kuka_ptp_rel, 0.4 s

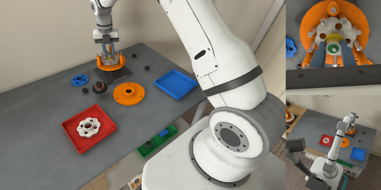R joints 1 47 77 0 55 26, 705 -11 116, 0 0 -100, -45 -89 0, 27. Torso joints 481. Base. Camera 44 282 541, 55 -43 -72, -61 -80 0

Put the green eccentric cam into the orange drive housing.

PTP_REL {A1 0.00, A2 -0.05, A3 0.07, A4 0.00, A5 -0.03, A6 0.00}
GRIP(42.6)
